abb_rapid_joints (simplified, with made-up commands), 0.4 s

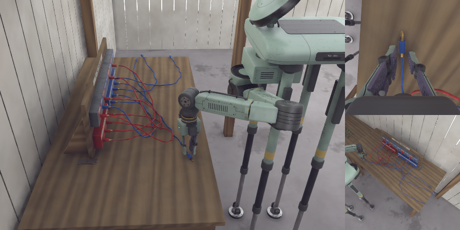R joints -106 106 80 137 -106 -88 -139, 484 197 36, -2 5 -100, 95 30 0, 23. Torso joints 578. Base. Camera 616 1280 938, -5 -83 -56, -100 5 1
MoveAbsJ [-106.2,105.8,79.9,136.6,-106.1,-87.9,-138.8], v10, fine, tool0;
g_MoveTo 22.7;
Set_torso [577.6];
Set_base [0.0,0.0,0.0];

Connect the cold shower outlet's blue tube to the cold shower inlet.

MoveAbsJ [-106.1,104.6,82.2,137.3,-103.7,-86.9,-138.8], v40, fine, tool0;
g_MoveTo 22.4;
Set_base [-0.1,0.0,0.0];
